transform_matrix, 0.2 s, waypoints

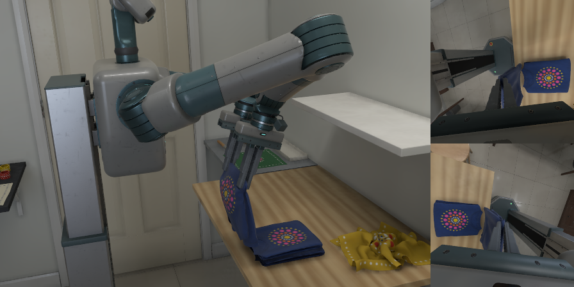R 328 -171 271, -33 -1 -94, -94 -3 33, 8. L 324 -29 271, -33 -1 -94, 94 2 -33, 7. Base. Camera -22 -1296 764, 23 93 -30, 97 -25 -5
right matrix: 0.028 -0.943 -0.330 0.328 -1.000 -0.027 -0.009 -0.171 -0.001 0.330 -0.944 0.271; gripper: 0.008
left matrix: -0.027 0.945 -0.327 0.324 1.000 0.025 -0.011 -0.029 -0.002 -0.327 -0.945 0.271; gripper: 0.007
base: 0.000 0.000 0.000

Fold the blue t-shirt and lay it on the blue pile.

right matrix: 0.029 -0.951 -0.308 0.322 -1.000 -0.028 -0.005 -0.169 -0.004 0.308 -0.951 0.247; gripper: 0.006
left matrix: -0.026 0.951 -0.308 0.319 1.000 0.026 -0.006 -0.027 0.002 -0.308 -0.951 0.247; gripper: 0.005
